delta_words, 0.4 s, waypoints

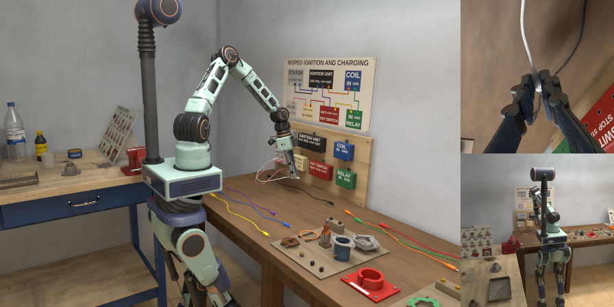R 295 501 1568, 26 96 -12, 42 0 91, 11. Base. Camera 599, 0 25 97, 100 0 0

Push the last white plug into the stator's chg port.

R left 29 up 44 away 83 ccw 29 close 5 B500500500
